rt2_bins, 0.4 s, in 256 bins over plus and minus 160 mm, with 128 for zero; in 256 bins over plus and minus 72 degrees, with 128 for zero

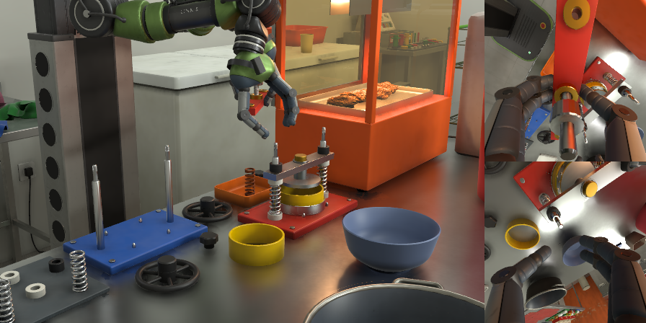R 580 -41 221, 40 16 -90, 35 88 31, 40, tips 0 -29 146, 12 28 147, -12 28 146. L 407 103 228, -1 0 -100, 87 49 0, 29, tips 0 25 145, 12 -22 146, -12 -22 146. Base. Camera 1282 -932 488, -63 72 -29, 75 66 0

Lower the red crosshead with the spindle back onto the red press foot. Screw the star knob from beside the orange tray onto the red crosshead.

0 121 88 106 152 149 61 176 128 128 128 128 128 128 128 128 128 187 113 127 128 128 108 226 128 128 128 128 128 128 128 128 128 128 128 128
